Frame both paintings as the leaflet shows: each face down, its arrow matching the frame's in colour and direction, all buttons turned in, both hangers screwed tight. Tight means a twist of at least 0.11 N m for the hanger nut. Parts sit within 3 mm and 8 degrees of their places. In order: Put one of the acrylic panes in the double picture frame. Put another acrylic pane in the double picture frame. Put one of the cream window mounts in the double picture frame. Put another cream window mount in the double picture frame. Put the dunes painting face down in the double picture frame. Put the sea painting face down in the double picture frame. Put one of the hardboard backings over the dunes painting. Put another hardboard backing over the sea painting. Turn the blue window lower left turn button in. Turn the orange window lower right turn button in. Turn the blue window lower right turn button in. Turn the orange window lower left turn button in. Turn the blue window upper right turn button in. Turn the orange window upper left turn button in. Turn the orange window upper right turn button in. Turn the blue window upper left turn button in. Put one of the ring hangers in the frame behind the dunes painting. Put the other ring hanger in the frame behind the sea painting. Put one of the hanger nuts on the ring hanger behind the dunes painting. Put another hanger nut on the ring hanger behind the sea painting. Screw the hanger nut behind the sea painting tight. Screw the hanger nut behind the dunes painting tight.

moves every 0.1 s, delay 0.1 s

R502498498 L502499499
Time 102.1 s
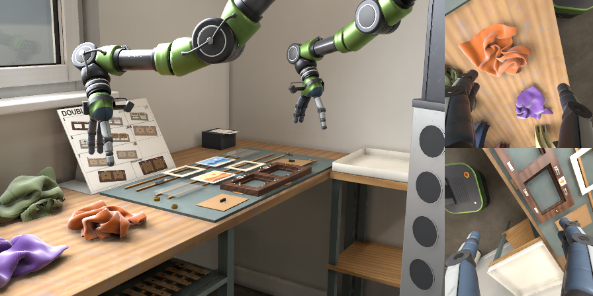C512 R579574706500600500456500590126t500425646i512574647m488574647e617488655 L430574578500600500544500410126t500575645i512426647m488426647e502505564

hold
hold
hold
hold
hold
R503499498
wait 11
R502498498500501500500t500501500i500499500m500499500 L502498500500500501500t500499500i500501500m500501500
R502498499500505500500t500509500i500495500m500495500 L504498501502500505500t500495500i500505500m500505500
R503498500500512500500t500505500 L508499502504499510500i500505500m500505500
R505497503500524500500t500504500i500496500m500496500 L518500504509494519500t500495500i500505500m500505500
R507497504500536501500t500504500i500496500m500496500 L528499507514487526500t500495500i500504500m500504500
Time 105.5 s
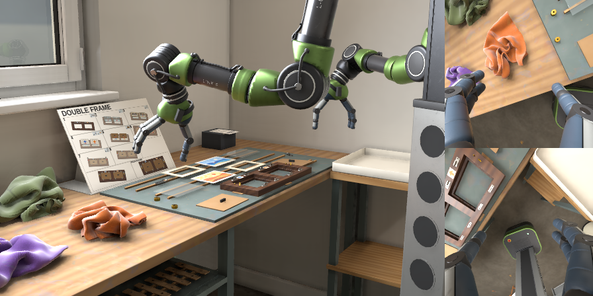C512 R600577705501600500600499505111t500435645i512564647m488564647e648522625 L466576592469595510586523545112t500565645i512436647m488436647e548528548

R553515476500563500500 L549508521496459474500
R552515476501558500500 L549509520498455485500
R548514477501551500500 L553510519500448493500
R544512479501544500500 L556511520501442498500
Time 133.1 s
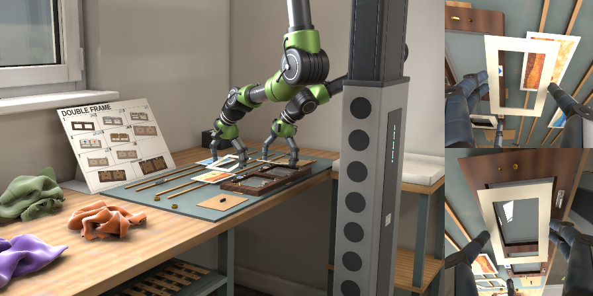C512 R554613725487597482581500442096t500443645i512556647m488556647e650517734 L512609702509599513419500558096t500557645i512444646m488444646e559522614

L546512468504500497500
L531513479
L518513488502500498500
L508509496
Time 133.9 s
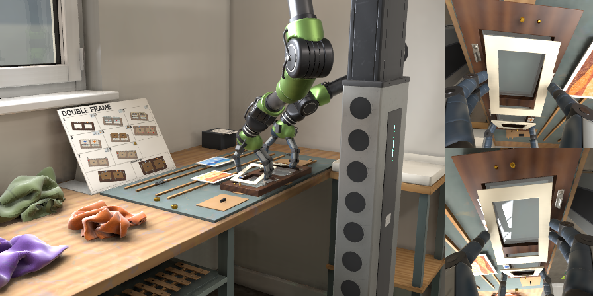C512 R554614724487597481581500442096t500443645i512556647m488556647e650517734 L529614690513597519418500558096t500557645i512444646m488444646e558516598

hold
hold
L500500500
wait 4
R500500501 L499500500
hold
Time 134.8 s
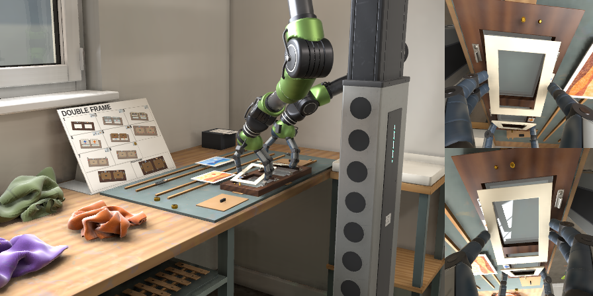C512 R554614724487597481581500442096t500443645i512556647m488556647e650517734 L530614690513597519418500558096t500557645i512444646m488444646e558516598

hold
hold
R503502499502499498500 L503499498
R505503498503499497500 L505499496500501500500
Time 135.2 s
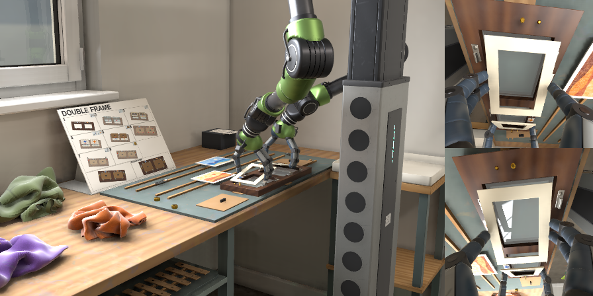C512 R554614724487597481581500442096t500443645i512556647m488556647e650517733 L529614690513597519418500558096t500557645i512444646m488444646e558516598

R506503498 L506500495
R504503499
R503503499 L502503498
R502504500 L501504499
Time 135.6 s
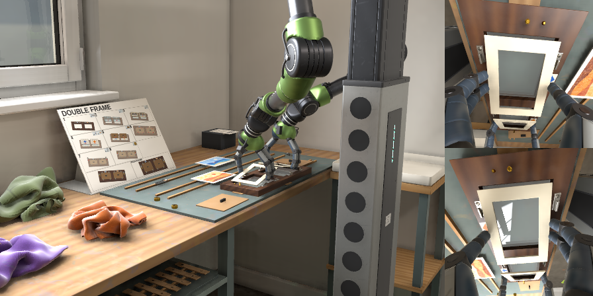C512 R556615724489598484582500443096t500443645i512556647m488556647e650517735 L531614689513597518419500559096t500557645i512444646m488444646e557516597

R501504500501500500500 L500505500
R500505500 L500505501
R500504500 L500504500
R500504500 L500503500
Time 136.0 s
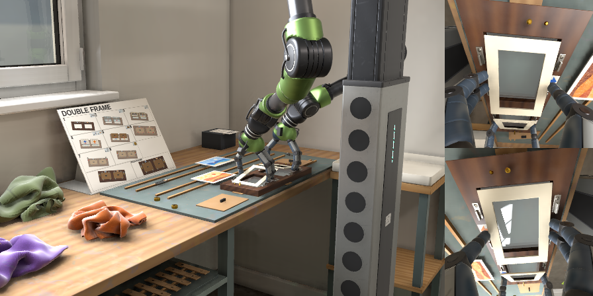C512 R556616724489598485582500443096t500443645i512556647m488556647e649517736 L531616689513597518419500559096t500557645i512444646m488444646e557516597

R501502501 L500502499
R502502502 L499501498
R502502503
R503502503t500506501i500495501m500495501 L498500497t500494501i500504501m500505501
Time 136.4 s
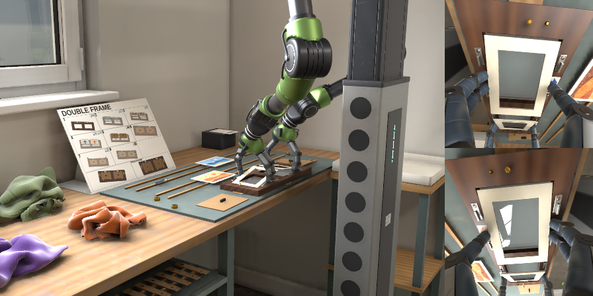C512 R556617724490598484582500443096t500443645i512557647m488557647e649517736 L531616688513597518419500559096t500557645i512444646m488444646e557516598

Rt500502500i500498500m500498500 Lt500498500i500501500m500502500
Rt500499500i500501500m500501500 Lt500501500i500499500m500499500
Rt500498500i500502500m500502500 Lt500502500i500498500m500498500
Rt500497500i500504500m500504500 Lt500504500i500497500m500497500
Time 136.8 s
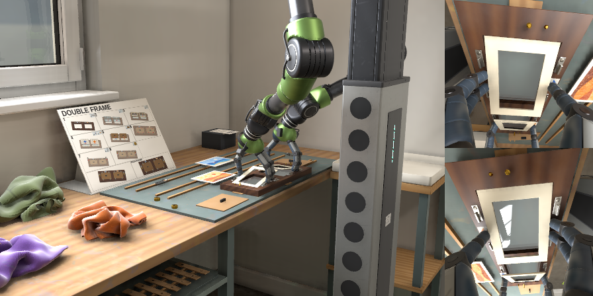C512 R556617724490598484582499442097t500443645i512557646m488557647e649517735 L530616688513597518419500559097t500557645i512443646m488443646e558516598

Rt500496500i500505500m500505500 Lt500504500i500496500m500496500
Rt500494500i500508500m500505500 Lt500506500i500493500m500494500
Ri500509500 Li500493500
Ri500509500
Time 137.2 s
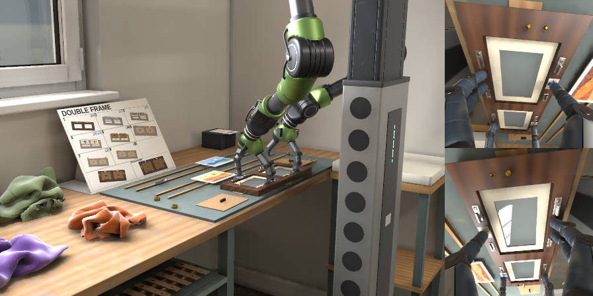C512 R556617725490598484582499443106t500438645i512560646m488562647e649517735 L530616688513597518419500559106t500562645i512438646m488439646e558516598

R501501501 Li500499500m500499500
L500500500i500502500
hold
R500499500i500497500 L500499500
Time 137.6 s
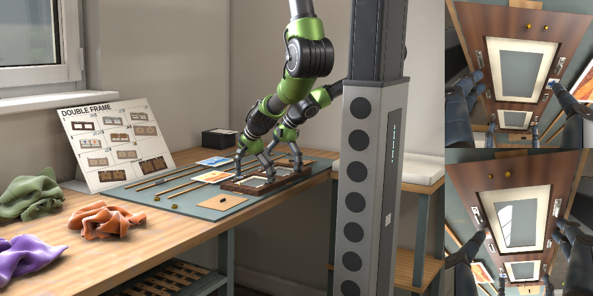C512 R557617725490598485582500443114t500435645i512569646m488563647e649517735 L530616688513597518419500559112t500565645i512435646m488436646e558516598

R500495500501500499500 L500495500498500501500
R500491499503500498500i500496500 L501491500495500503500
R499487499507500495500i500496501 L501487501490500507500
R499485498512500492500 L501485503486500510500
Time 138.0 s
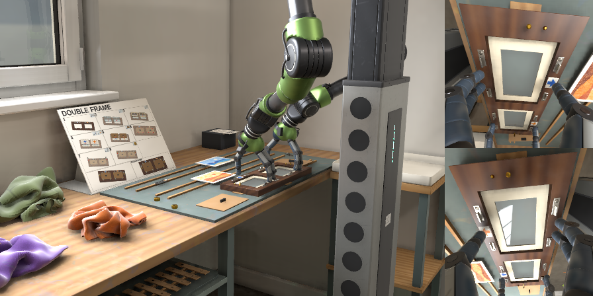C512 R557615725491599486582500443112t500435645i512566646m488563647e650517736 L530615687512598515419500559112t500565645i512436646m488436646e557516597

R498486498512500492500i500499500 L501487503487499510500
R498489498510500493500 L501490503489499508500
L501494502493500505500
L501496501496500503500
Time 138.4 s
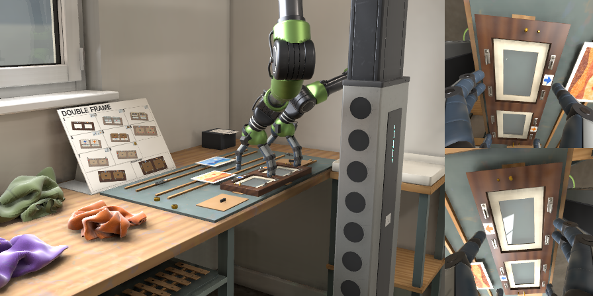C512 R556611725499600498582500443111t500435645i512564647m488563647e646518740 L530611688502600502419500558112t500565645i512436646m488436646e548517599

hold
L501499499
hold
hold
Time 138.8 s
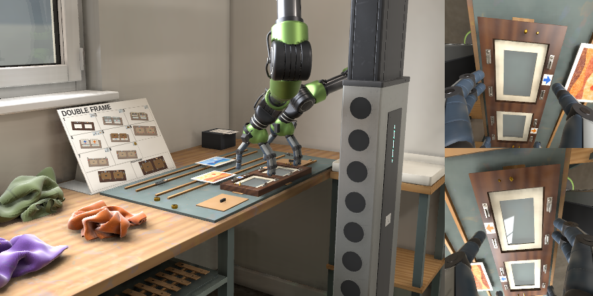C512 R556611724500600500582500443111t500435645i512564646m488563647e644518741 L531610688500600500419500558112t500565645i512436646m488436646e547518600

hold
R492499499 L495497493500496500500
R482498498 L489493484500490500500
R463497496 L477487468500480500500
R446496495501501500500 L468483454500472500500
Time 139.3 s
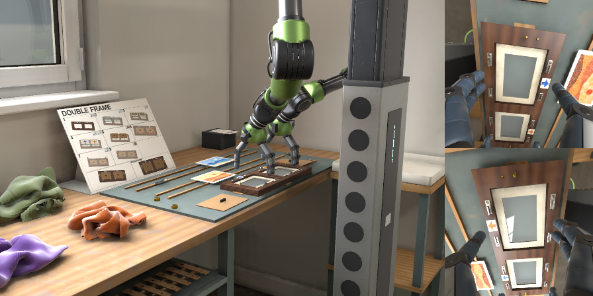C512 R553611724500600499582500443111t500435645i512564646m488563647e643519740 L529609685500600500415500553112t500565645i512436646m488436646e548517599

R431496493 L462483446500467500500
R423498493 L463486446500468500500
R419501492 L471491457500474501500
R419504493 L480495470499482501500
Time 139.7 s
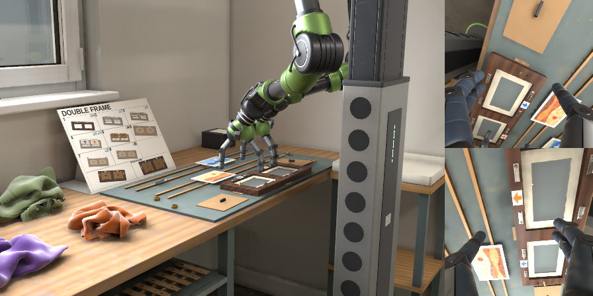C512 R532610722500600500581500442111t500435645i512564646m488563647e627524733 L517604669501600500402501522112t500565645i512436646m488436646e563513594

R425506494 L489497484499490501500
R435507495
R452506496500501500500
R469505497 L500500499500499500500
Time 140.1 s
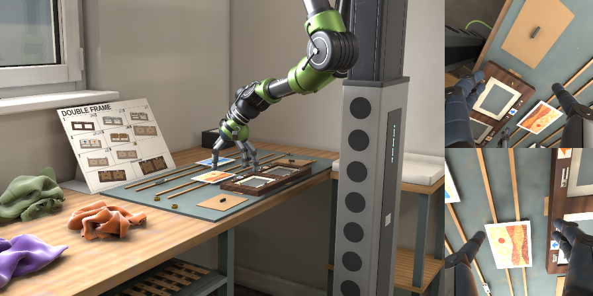C512 R509613720501600500581500442111t500435645i512564646m488563647e604526727 L513603664500600500401500510112t500565645i512436646m488436646e573511596

R484503498
R494501499500500501500
R499500500
hold
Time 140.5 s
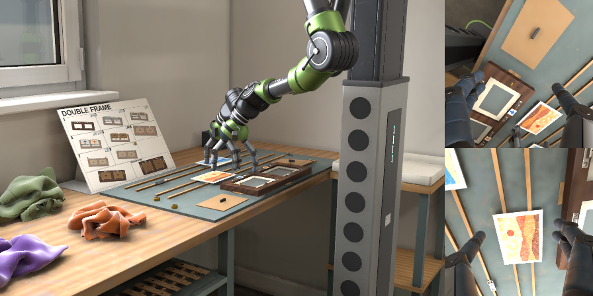C512 R503614719500600500581500441111t500435645i512564646m488563647e595525725 L513604663500600500400500510112t500565645i512436646m488436646e573511596

hold
hold
hold
R501506501
R501512501
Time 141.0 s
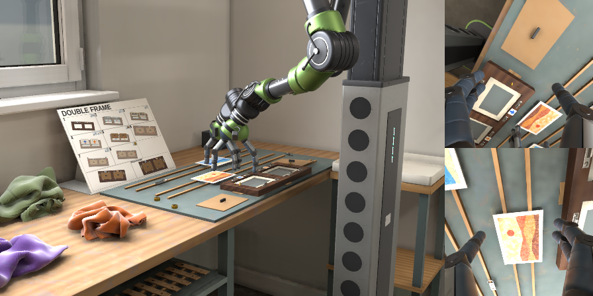C512 R503614719500600500581500441111t500435645i512564646m488563647e595525725 L513604664500600500400500510112t500565645i512436646m488436646e573511596

R501518502
R501520502500499500500t500505500i500495500m500496500
R501519501t500506500m500495500
R501516501i500494500
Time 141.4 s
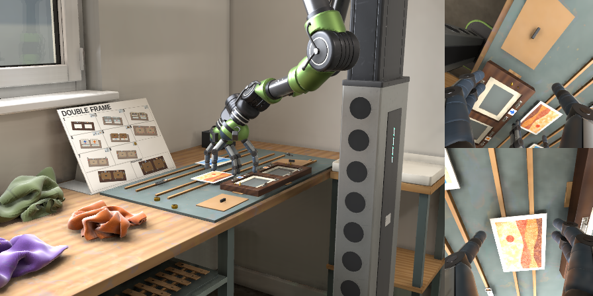C512 R503619720500600500581500442107t500437645i512562646m488562647e593524725 L513604664500600500400500510112t500565645i512436646m488436646e573511596

R502510500t500505500i500494500m500495500
Rt500506500i500494500m500495500
R501501500t500506500i500494500m500495500
R501501500t500501500i500499500m500494500
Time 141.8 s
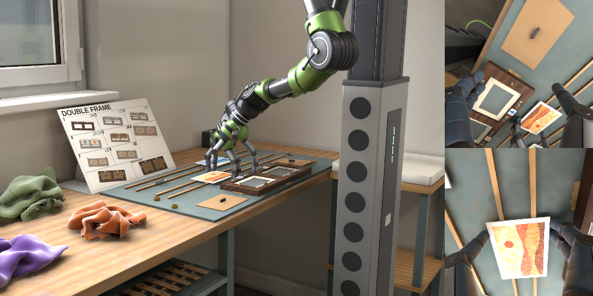C512 R503622720500600500582500442097t500443645i512557646m488558646e591524725 L513604664500600500400500510112t500565645i512436646m488436646e573511596

Rt500503501i500497501m500497501
Rt500507501i500494501m500495501
Rt500512501i500491501m500493501
Rm500492501
Ri500490501m500491501
hold
R501499500
R501493500
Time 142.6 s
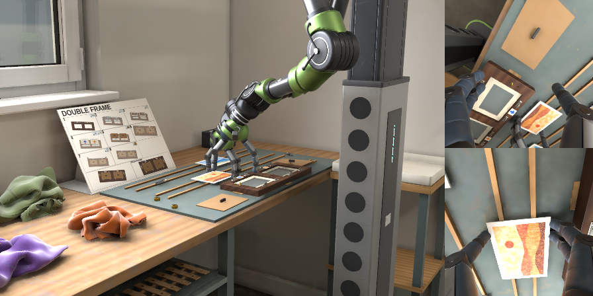C512 R503622720500600500582499442095t500444645i512557646m488557646e591524725 L513604664500600500400500510112t500565645i512436646m488436646e573511596

R501484501500501500500 L501499501t500501500i500499500m500499500
R503470502495503500500 L500497506502498496500
R506461504490507499500 L499494513505494491500
R511460507480513497500 L498489527511489481500
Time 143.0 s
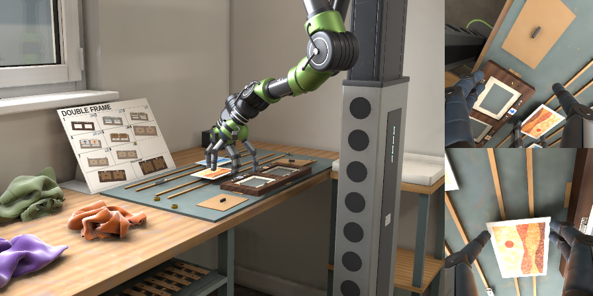C512 R503617720500600498580498441095t500444645i512557646m488557646e593524725 L513603664502600501400502508114t500566645i512435646m488435646e573512597

R516464509471519495500 L497484539516484473500
R519469511464523494500 L495479551520481466500
R521472512461525494500 L493477556522479462500
R521473511459526494500 L493476558523478460500
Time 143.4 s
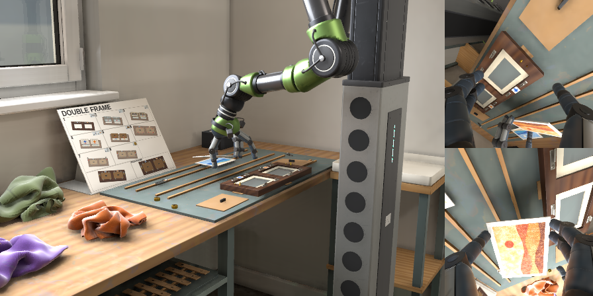C512 R508606722502594467566474429095t500444645i512557646m488557646e601526728 L513599677529594520405531494114t500566645i512435646m488435646e576516610

R522474511458526494500 L494476558524478459500
R522474510458527494500 L495476557524477458500
R523474510458527494500 L496476557524477458500
R524475509458527494500 L497477557524477458500
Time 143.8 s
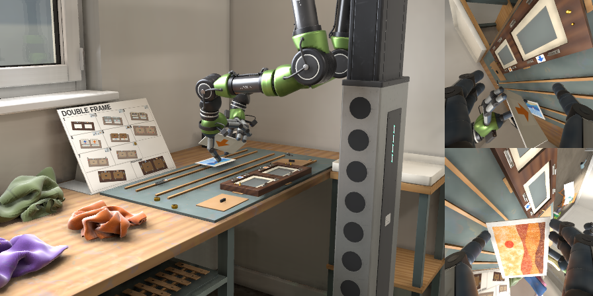C512 R515597725491570429542438434095t500444645i512557646m488557646e607526729 L512591696556564552431571486114t500566645i512435646m488435646e567523626

R524475509458527494500 L498478557524477459500
R524475509458527494500 L498480553522478462500
R524476508459526494500 L499483547519481466500
R522478507462524495500 L500487535514485474500
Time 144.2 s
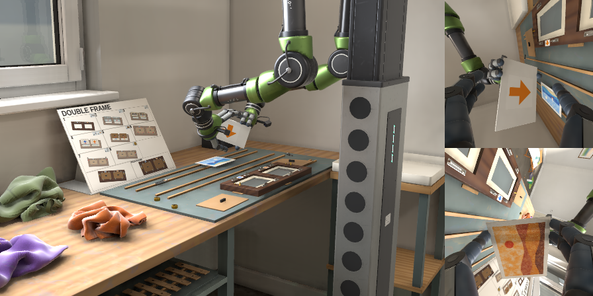C512 R522589728470534411520411460095t500444645i512557646m488557646e611526728 L511583715559521578471596496114t500566645i512435646m488435646e556525633

R519481505467521495500 L500492523509490482500
R514485504475516496500 L501496512505494490500
R510490502483510497500 L501498505502497495500
R506494501490505499500
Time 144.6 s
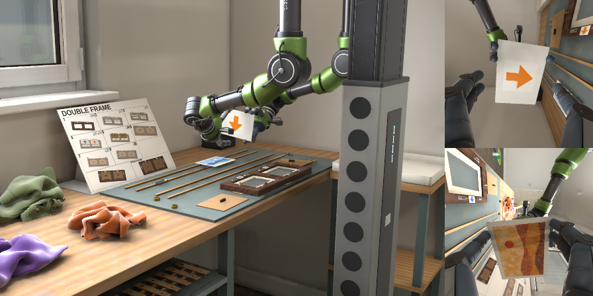C512 R527582729451505413509401490095t500444645i512557646m488557646e614526724 L510580723553501585490599504114t500566645i512435646m488435646e551526636

hold
hold
hold
hold
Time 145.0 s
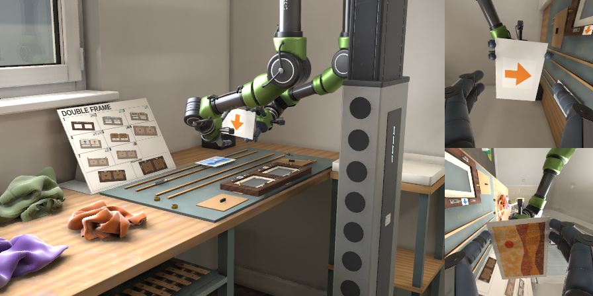C512 R528581730448499414508400496095t500444645i512557646m488557646e615526724 L510580723552501585492600504114t500566645i512435646m488435646e551526636

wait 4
R501500499 L502499500
hold
hold
hold
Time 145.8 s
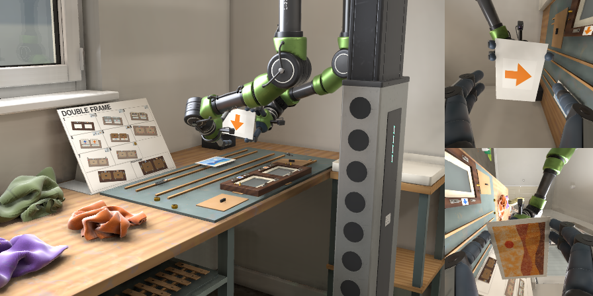C512 R528581730448499414508400496095t500444645i512557646m488557646e615526724 L511580723552501585492600504114t500566645i512435646m488435646e551526635

R501499499
L501500499
hold
L501500500
L504499506501500500500
L508499514
L512499519501501501500
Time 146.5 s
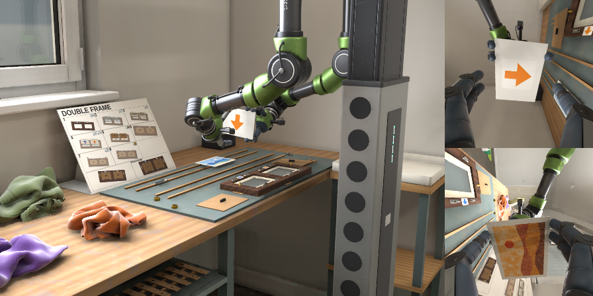C512 R528581730448499414508400496095t500444645i512557646m488557646e615526724 L511580723552501585492600504114t500566645i512435646m488435646e551526635

L513499521
L513499519
L511499516501500500500
L508500510
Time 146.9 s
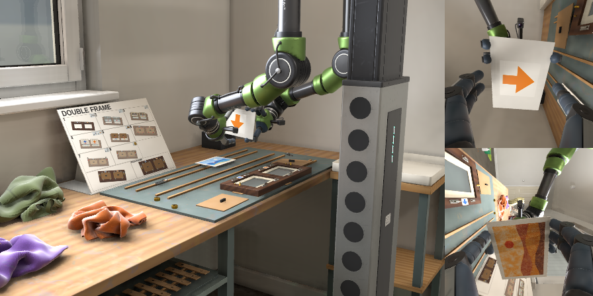C512 R528581730448499414508400496095t500444645i512557646m488557646e615526724 L514580729553500585491599505114t500566645i512435646m488435646e550526635

hold
hold
L501499500t500495500i500505500m500505500
Li500506500m500506500
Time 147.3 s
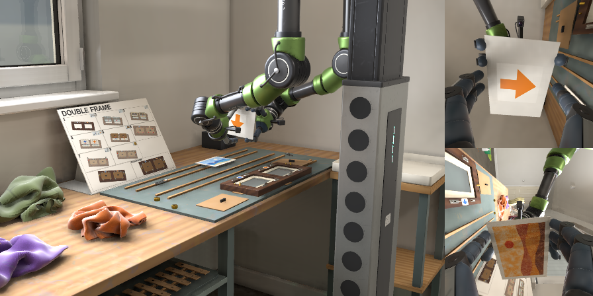C512 R528581730448499414508400496095t500444645i512557646m488557646e615526724 L516580733553500585491599506114t500566645i512435646m488435646e550526635

Lt500495500
Lt500495500i500506500m500506500
Lt500495500i500506500m500506500
Lt500495500i500506500m500506500
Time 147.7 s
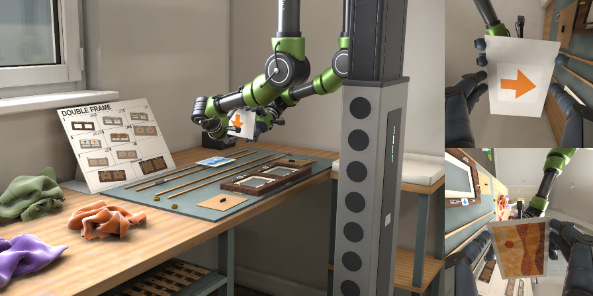C512 R528581730448499414508400496095t500444645i512557646m488557646e615526724 L516580733553500585491599506102t500560645i512441646m488441646e550526635

Lt500499500i500501500m500501500
Lt500496501i500503501m500503501
Lt500492501i500506501m500506501
hold
Li500507501m500507501
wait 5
Rt500505501i500495501m500496501
Rt500501500i500500501m500500501
Rt500499500i500502500m500502500
Rt500497500i500503500m500503500
Rt500496500i500504500m500504500
Rt500492500i500507500m500507500
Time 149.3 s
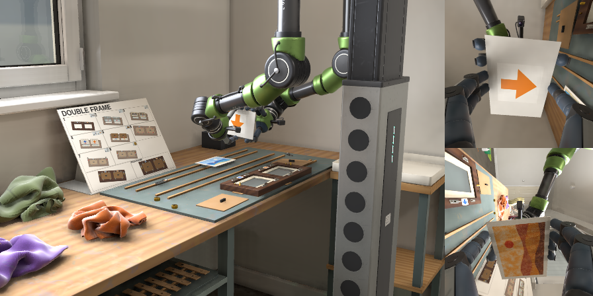C512 R528581730448499414508400496100t500441645i512559647m488559647e615526724 L516580733553500585491599506096t500557646i512444647m488444647e550526635

Ri500505500m500504500
Rt500496500i500502500
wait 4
R502500501
R503500503
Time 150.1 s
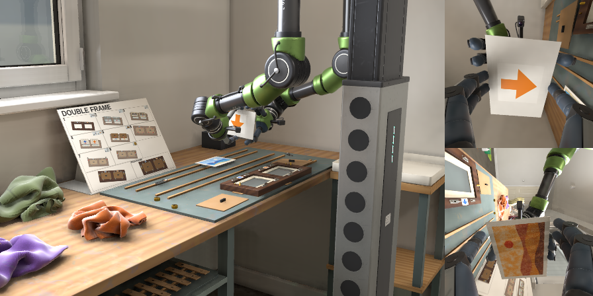C512 R528581730448499414509400496112t500435645i512564647m488564647e615526724 L516580733553500585491599506096t500557645i512444647m488444647e550526635

R506500508
R509499514
R513499520
R516499524
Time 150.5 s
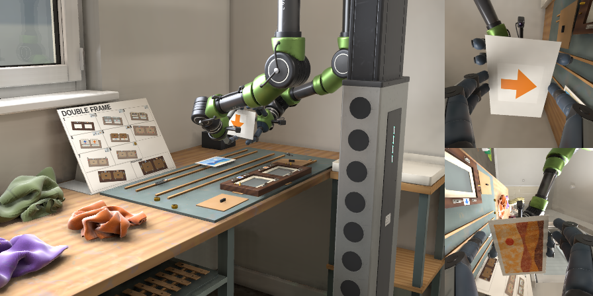C512 R529581732448499414508400496112t500435645i512564647m488564647e614526724 L516580733553500585491599506096t500557645i512444647m488444647e550526635

R513501523503499500500
R506503519506496501500
R496508518514491502500
R486513522523485504500
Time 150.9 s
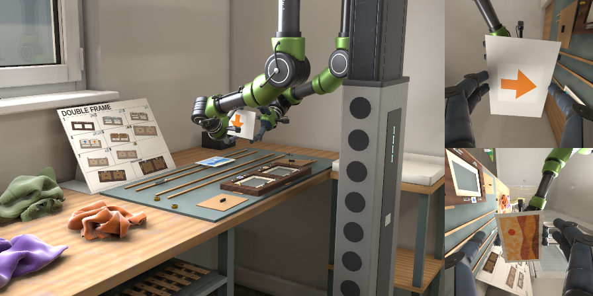C512 R533581739449501414509401493112t500435645i512564647m488564647e612526726 L516580733553500585491599506096t500557645i512444647m488444647e550526635

R479518527532480505500
R475521531538476506500
R473523533541474506500 L502501499499501502500
R472523533542473506500 L506503498499504506500
